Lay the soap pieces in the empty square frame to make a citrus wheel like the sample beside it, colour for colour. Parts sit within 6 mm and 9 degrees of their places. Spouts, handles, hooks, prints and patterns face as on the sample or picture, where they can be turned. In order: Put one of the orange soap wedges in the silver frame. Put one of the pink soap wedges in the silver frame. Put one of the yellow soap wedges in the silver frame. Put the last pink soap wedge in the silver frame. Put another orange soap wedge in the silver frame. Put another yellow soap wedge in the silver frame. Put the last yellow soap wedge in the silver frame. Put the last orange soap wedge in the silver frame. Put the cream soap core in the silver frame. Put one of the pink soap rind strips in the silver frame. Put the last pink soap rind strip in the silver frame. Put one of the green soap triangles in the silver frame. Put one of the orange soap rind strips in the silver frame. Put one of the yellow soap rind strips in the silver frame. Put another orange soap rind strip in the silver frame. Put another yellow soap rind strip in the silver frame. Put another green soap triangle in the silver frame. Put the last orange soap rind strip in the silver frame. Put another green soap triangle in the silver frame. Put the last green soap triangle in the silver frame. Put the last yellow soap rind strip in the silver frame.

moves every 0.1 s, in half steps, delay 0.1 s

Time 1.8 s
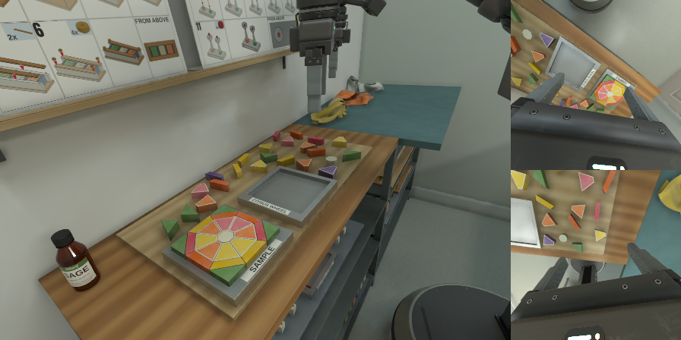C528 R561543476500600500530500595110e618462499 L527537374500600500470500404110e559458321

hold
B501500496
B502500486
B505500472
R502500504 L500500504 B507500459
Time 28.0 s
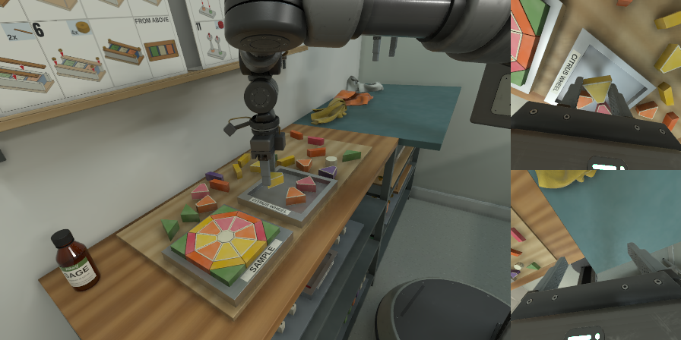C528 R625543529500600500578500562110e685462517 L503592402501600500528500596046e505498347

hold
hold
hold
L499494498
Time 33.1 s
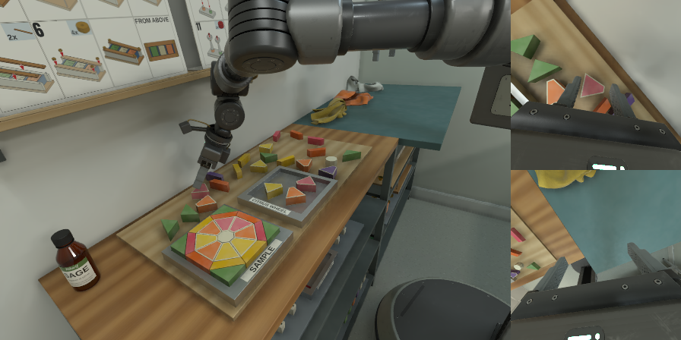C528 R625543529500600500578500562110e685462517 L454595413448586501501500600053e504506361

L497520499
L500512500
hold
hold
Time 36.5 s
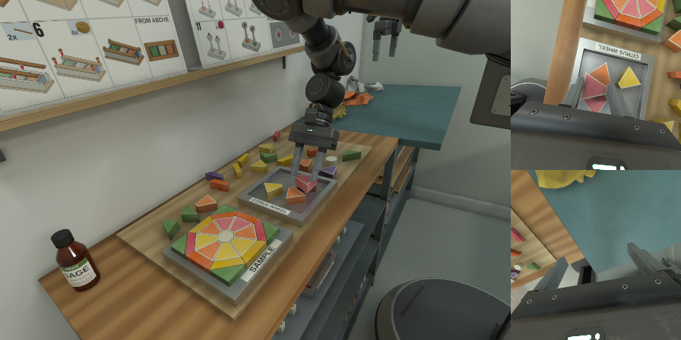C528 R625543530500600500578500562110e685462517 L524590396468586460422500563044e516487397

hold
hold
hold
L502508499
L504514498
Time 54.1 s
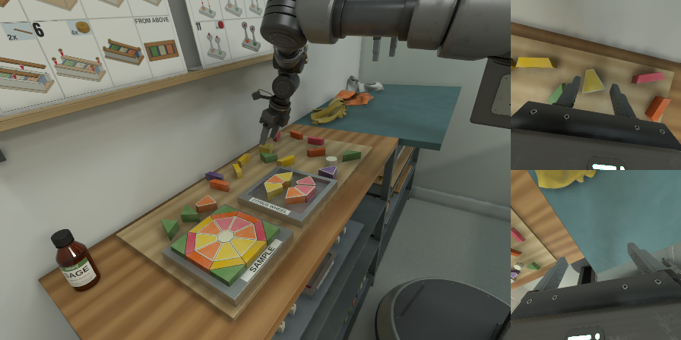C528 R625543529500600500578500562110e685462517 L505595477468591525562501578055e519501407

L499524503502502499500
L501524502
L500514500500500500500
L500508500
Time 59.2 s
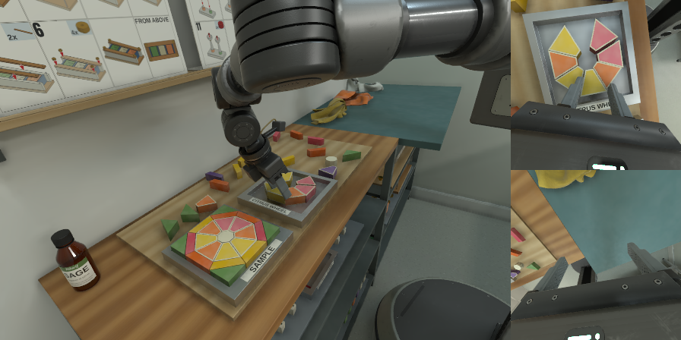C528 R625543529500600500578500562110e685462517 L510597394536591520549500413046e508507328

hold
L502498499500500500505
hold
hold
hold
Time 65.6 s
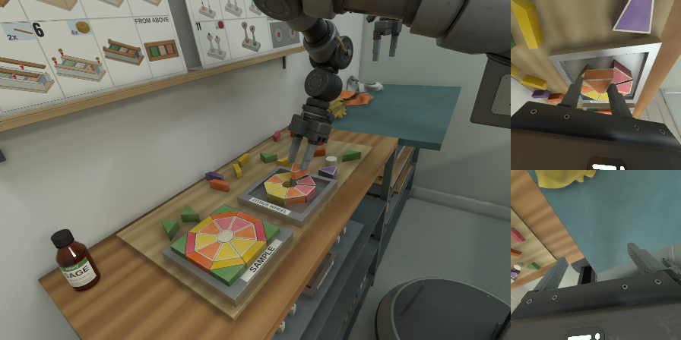C528 R625543529500600500578500562110e685462517 L522591415464591480549500413046e517487398

L504514503499498503500
L503520501
L500520500498500501500
L498516496
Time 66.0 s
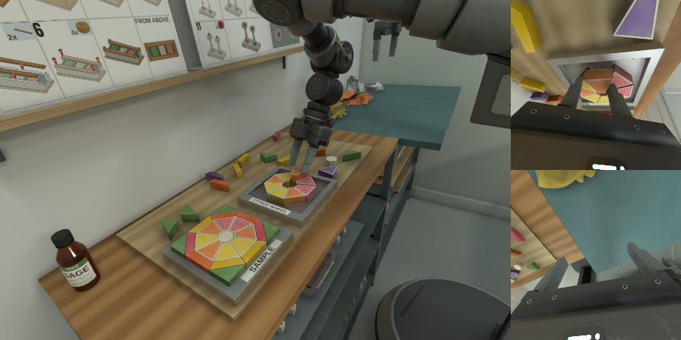C528 R625543530500600500578500562110e685462517 L523594416463591479549500413046e517489400

L496512493
L497508495
L501504497
hold
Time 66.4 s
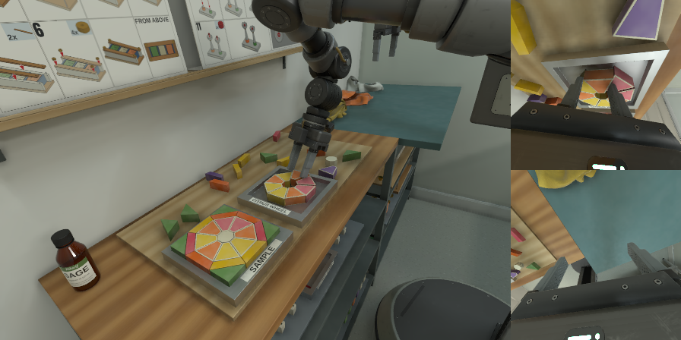C528 R625543529500600500578500562110e685462517 L522597415463591479549500413046e517492400

L500500500
L500500500
hold
L500500500500500500510
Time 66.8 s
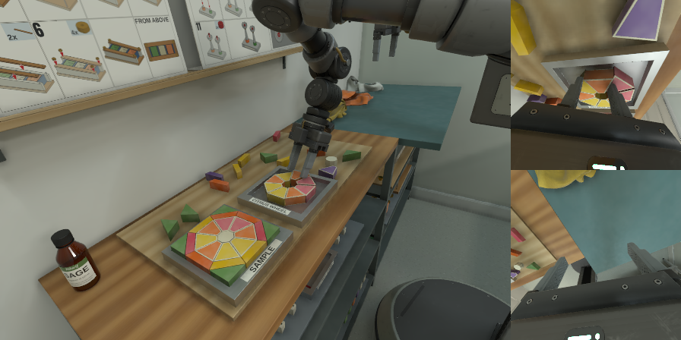C528 R625543529500600500578500562110e685462517 L522597415463591479549499413046e517492400

L500500500500500500504
hold
hold
hold
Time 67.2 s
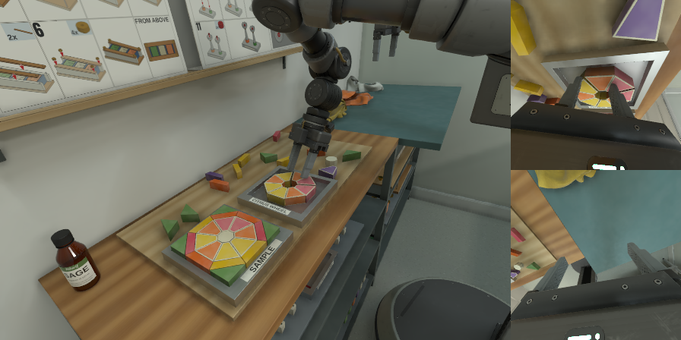C528 R625543530500600500578500562110e685462517 L522597415463591479549499413050e517492400

hold
L500498500
L500492500
L504484503
L521484514503496494500
L538486530509494486500
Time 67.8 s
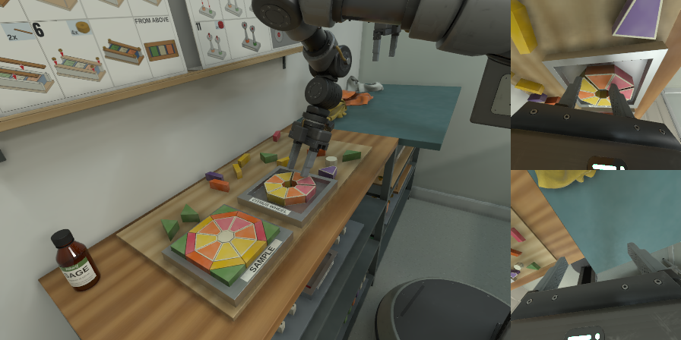C528 R625543529500600500578500562110e685462517 L522596415463591479549499413050e517491400

L556492543515490481500
L569498554518488477491e504494503
L575500558517488473500
L577500562517488473500
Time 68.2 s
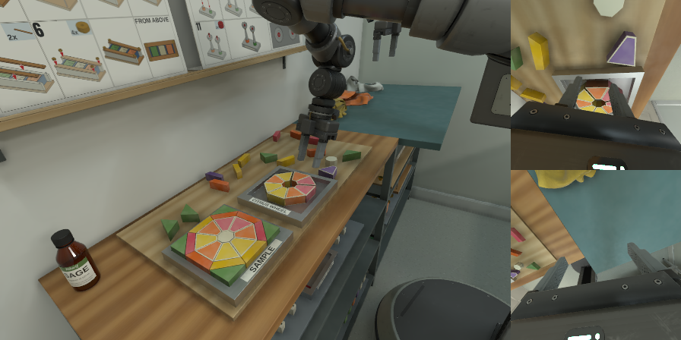C528 R625543529500600500578500562110e685462517 L533594423476596486555501416050e517489400

L571504555517488476500
L564508550516488478500
L549510538511492483500
L533510525507494487500
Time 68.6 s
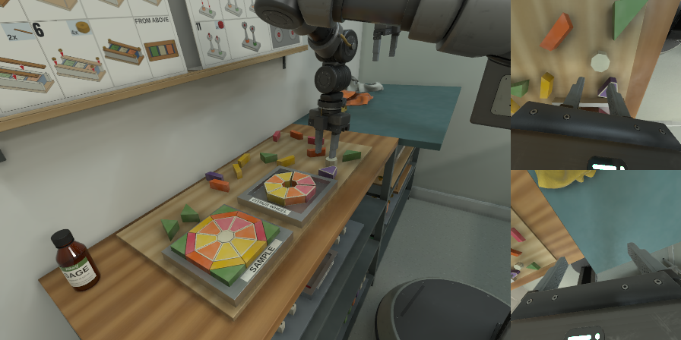C528 R625543529500600500578500562110e685462517 L548594435494600496562501422041e517492401

L518508513505498493500
L505506504
hold
L499502498
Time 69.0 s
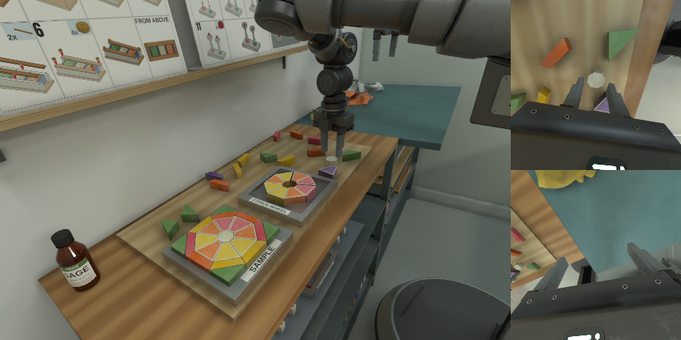C528 R625543530500600500578500562110e685462517 L553596439500600500564500423041e517495401

hold
hold
L501512502500498500500
L501522502
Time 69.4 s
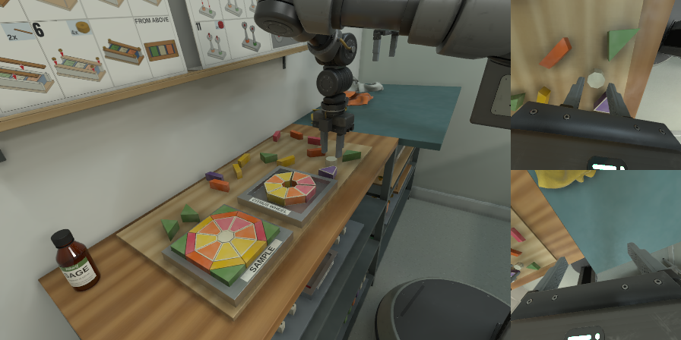C528 R625543529500600500578500562110e685462517 L553596439500600500564500423041e517495401

L500524500
L500516500e500506504
L500508500
hold
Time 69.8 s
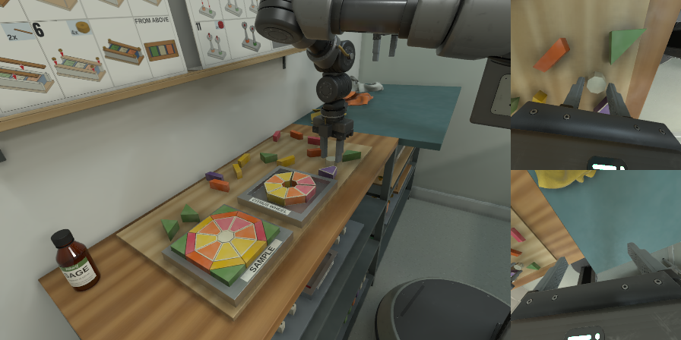C528 R625543530500600500578500562110e685462517 L553601439500600500564500424041e517498403

L502502499
L500500500500500500489
L500500500
hold
hold
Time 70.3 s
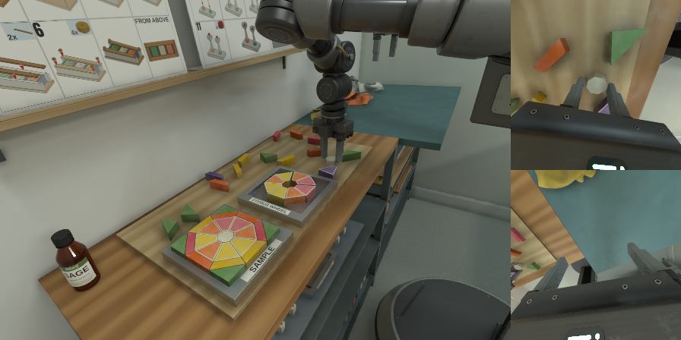C528 R625543529500600500578500562110e685462517 L553601439500600500564500423041e517498403

hold
hold
L500490500
L500476500
L500460500
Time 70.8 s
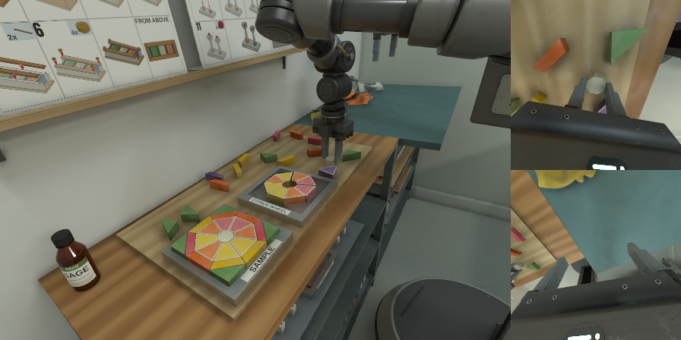C528 R625543530500600500578500562110e685462517 L553600439500600500564500423033e517498403

L498452496
L484456481500496500500
L464466465500494500500
L444482448500492500500
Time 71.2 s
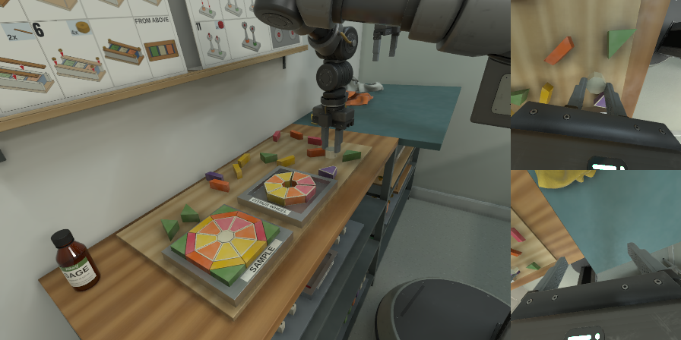C528 R625543530500600500578500562110e685462517 L552592438500600500565500424033e516491399

L431496437500490500500e469492415
L427500432500488500500e469498406
L427500432500488500500e472506402
L427500432498490501500e476510402
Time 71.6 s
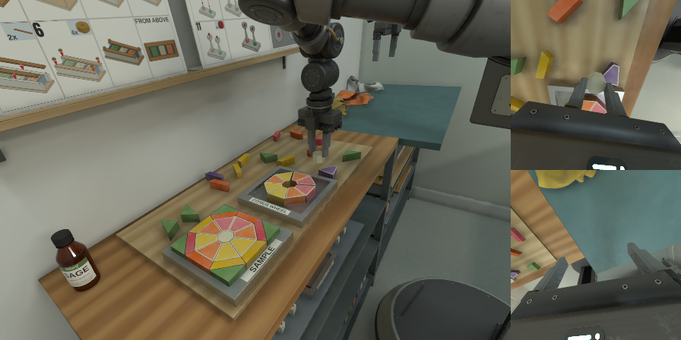C528 R625543529500600500578500562110e685462517 L540589427500600500569500428033e510489381

L427500432498490501500e483512403
L431500437500490500500e488524407
L437500443500490500500e491526412
L452504455500492500500
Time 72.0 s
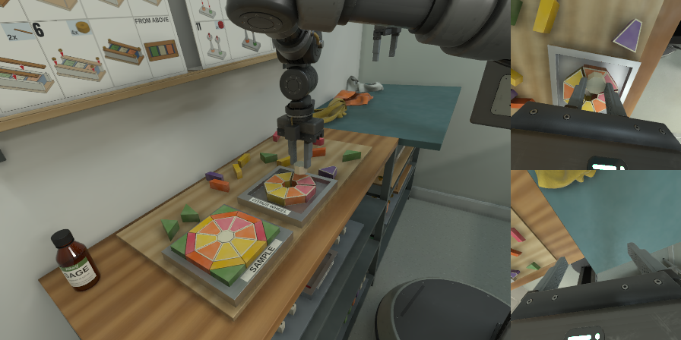C528 R625543530500600500578500562110e685462517 L523589411500600500576500434033e506493360

L469508471
L486510487498498501500
L496510497
hold
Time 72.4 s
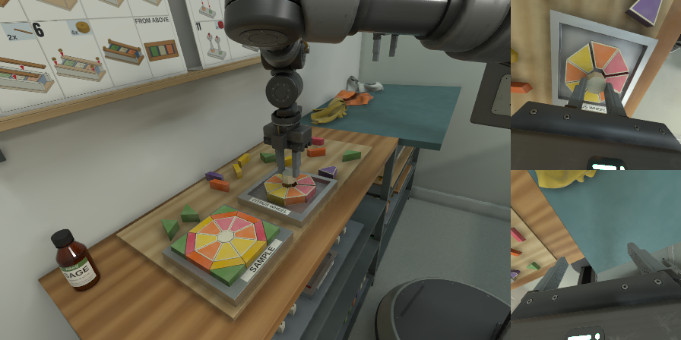C528 R625543529500600500578500562110e685462517 L516591404501600500578500437033e505496350

L500502500
hold
hold
hold
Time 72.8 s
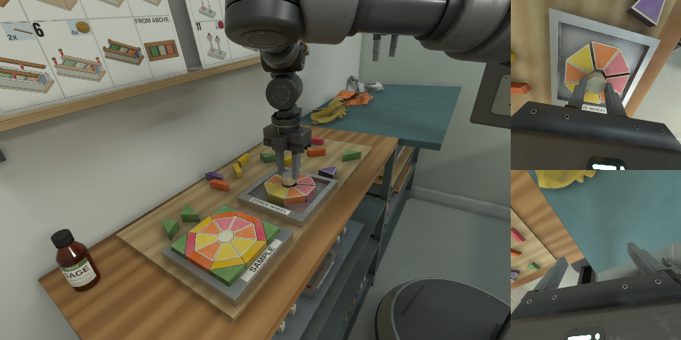C528 R625543529500600500578500562110e685462517 L516592404500600500578500438033e505497351

hold
L500504500
L502508499498500501500
L502510499496500502500
L502508499
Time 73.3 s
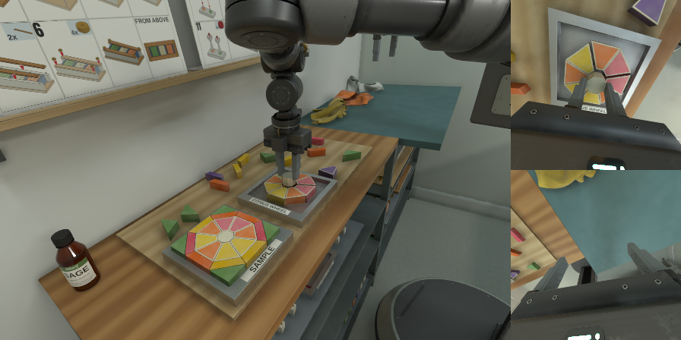C528 R625543529500600500578500562110e685462517 L516592404500600499578500438033e505497351

L500508500
L500508500
L500508500
L500508500
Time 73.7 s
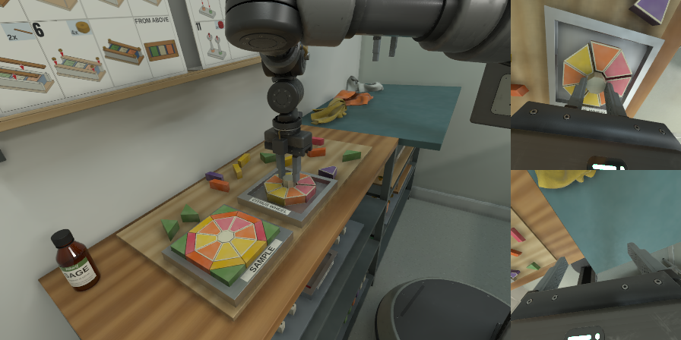C528 R625543530500600500578500562110e685462517 L516594404499600498578499438033e505498353

L500508500
L500508500
L500508500
L500508500
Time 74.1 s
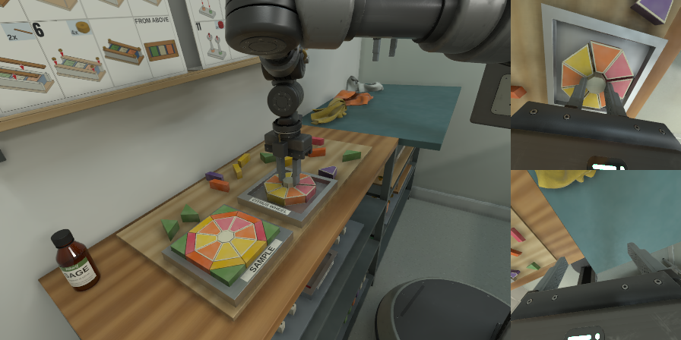C528 R625543529500600500578500562110e685462517 L516596404499600498578499438033e505499353

L502506499
hold
hold
L500500500
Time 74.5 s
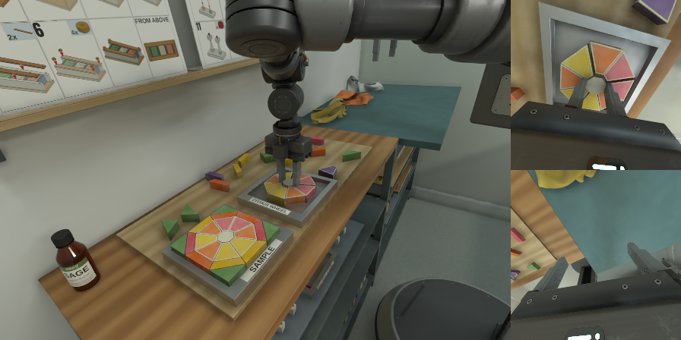C528 R625543529500600500578500562110e685462517 L516598404499600498578499438033e505500354

hold
L500500500500500500504
hold
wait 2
L500496500
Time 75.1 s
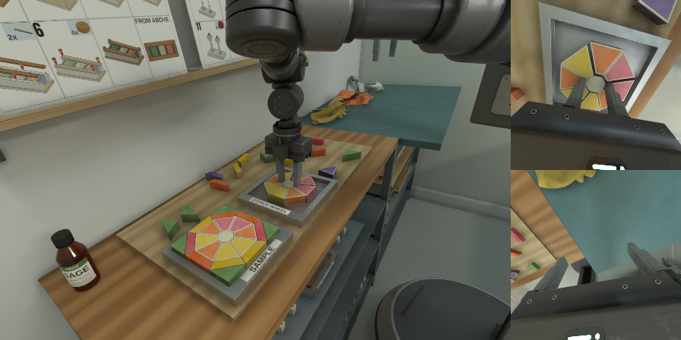C528 R625543529500600500578500562110e685462517 L516598404499600498578499438037e505500354

L500488500
L501480511503494501500
L501472536506480503500
L500474565511464503537
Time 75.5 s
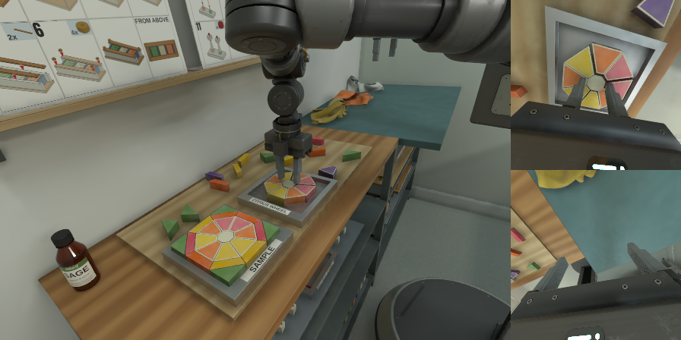C528 R625543529500600500578500562110e685462517 L516595406499600499580500440037e505499353

L500486592516452505500
L502498605519446506500e505498570
L502500607519442506500
L502498609521442505500
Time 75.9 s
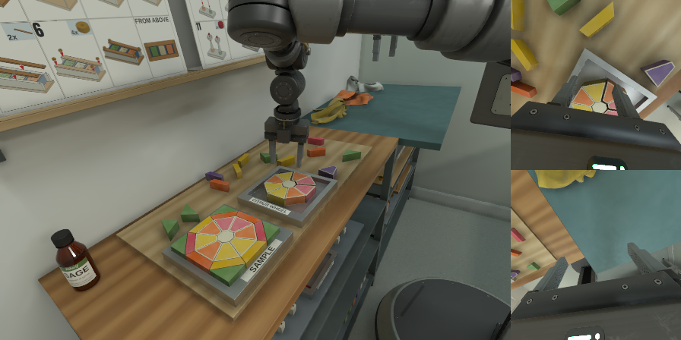C528 R625543529500600500578500562110e685462517 L516592425494599509596509472071e505497364

L502498607522442507500
L502500607522442507500
L502500607519442506500
L502500607519442506500
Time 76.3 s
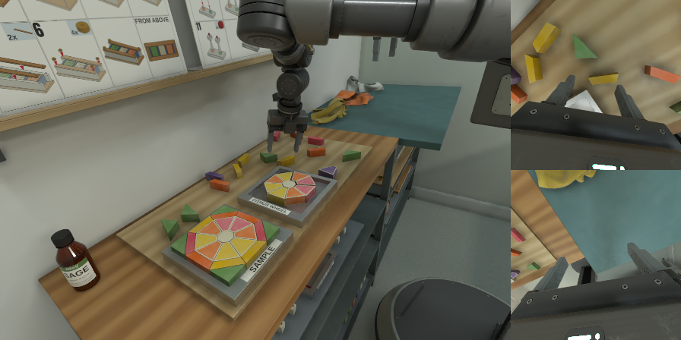C528 R625543529500600500578500562110e685462517 L516592448483597519598514516074e508499381

L502500609522440507500e540510599
L502500609522440507500
L501498606520442508500
L502498607520442508500
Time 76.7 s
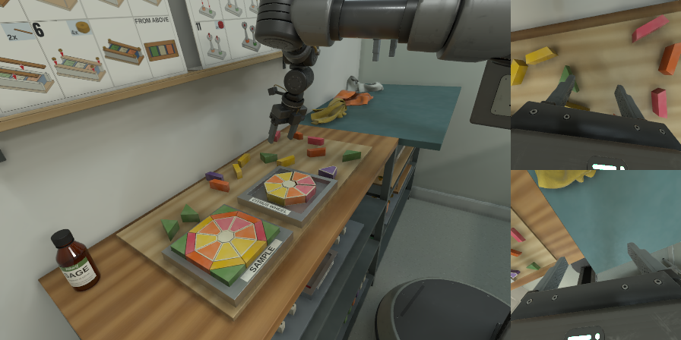C528 R625543529500600500578500562110e685462517 L516592471470593522581513557074e516501401

L502498607520442508500
L501504606520444508500
L500510599519448506500
L500514583516454505500
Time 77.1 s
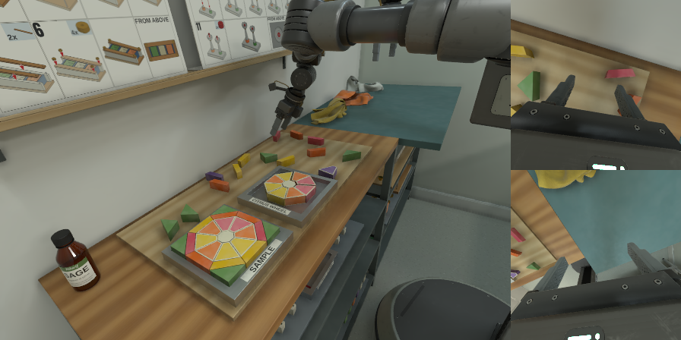C528 R625543530500600500578500562110e685462517 L516593493457588519551506586074e531507423

L500512561512466505500
L499510537506480503500
L498506514504492503500
L498504501
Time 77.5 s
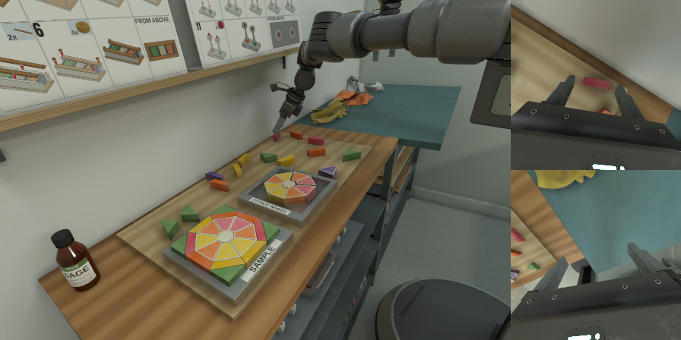C528 R625543530500600500578500562110e685462517 L516595504451586515531501595074e548515437

hold
hold
hold
hold
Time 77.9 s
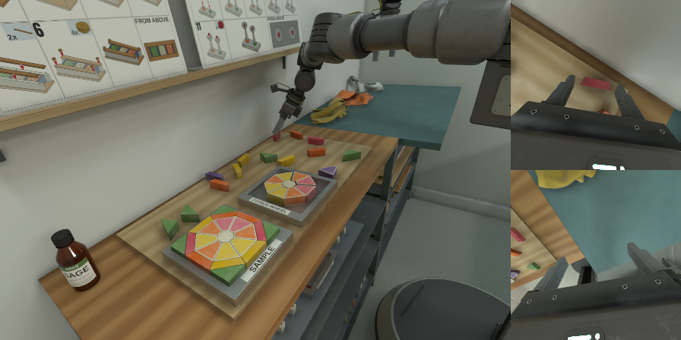C528 R625543529500600500578500562110e685462517 L516596504451586516531500595074e548515437

L501512502
L499526503
L500526500
L500516500
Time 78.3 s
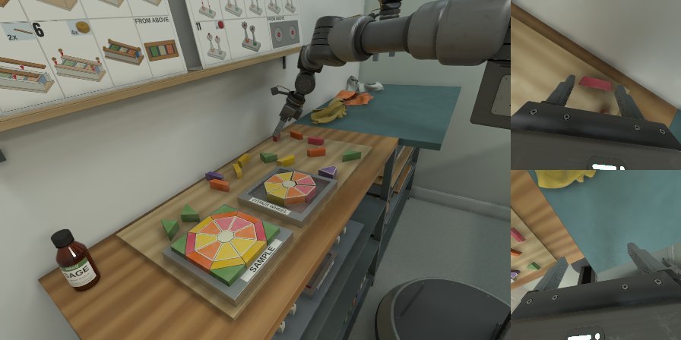C528 R625543529500600500578500562110e685462517 L516599505451586516531500595074e549517437

L500508500
L500504500
hold
hold
L500500500500500500488
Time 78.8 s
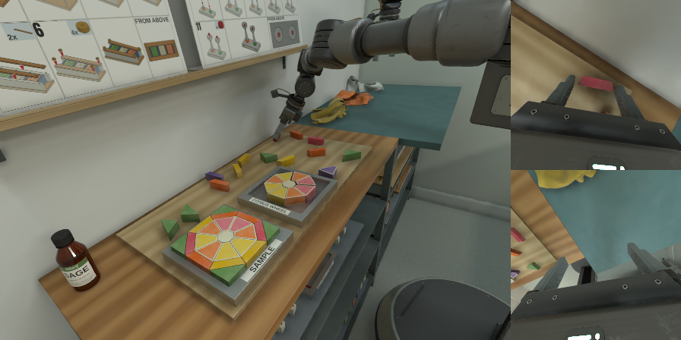C528 R625543529500600500578500562110e685462517 L516601505451586516531500595074e550519438

hold
hold
hold
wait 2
L500488500
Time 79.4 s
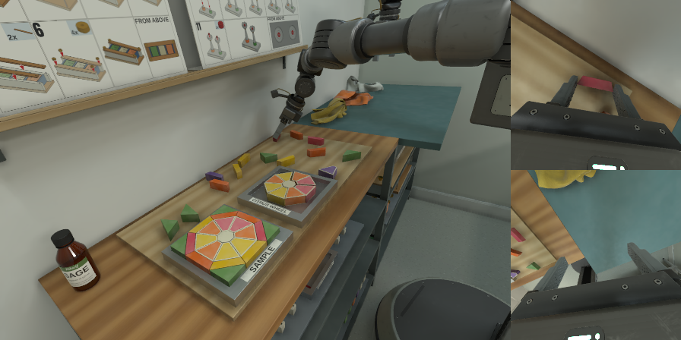C528 R625543529500600500578500562110e685462517 L516601505451586516531500595065e550519438

L500476500
L500460500
L502454495500502500500
L500456473500508500500
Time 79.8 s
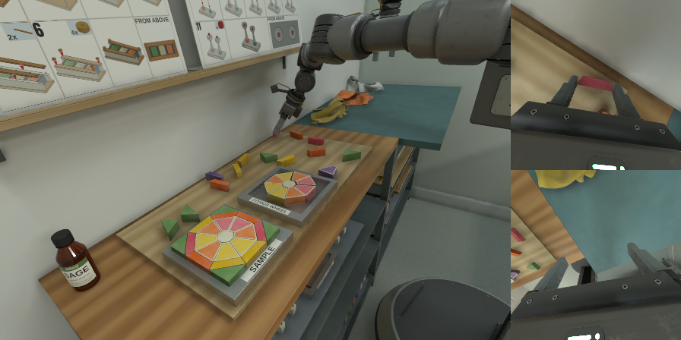C528 R625543530500600500578500562110e685462517 L516596505451586516531500595065e549516437

L499468446500514500500
L496482419499520498500e407460424
L499494402499526498500
L500500392499530498500
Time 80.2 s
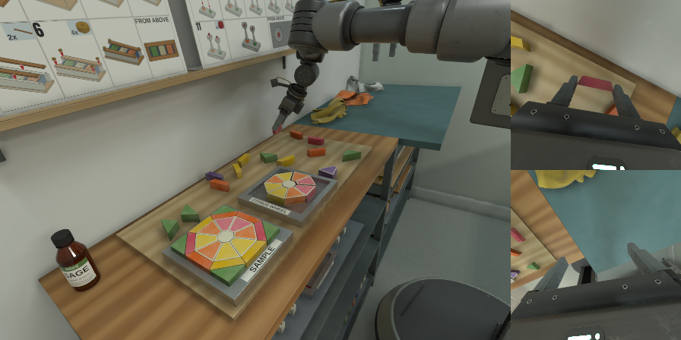C528 R625543530500600500578500562110e685462517 L516589493453586522542500591065e535508427

L503502393499530498500
L503502393499528498500
L501502394500528500500
L500502392500530500500
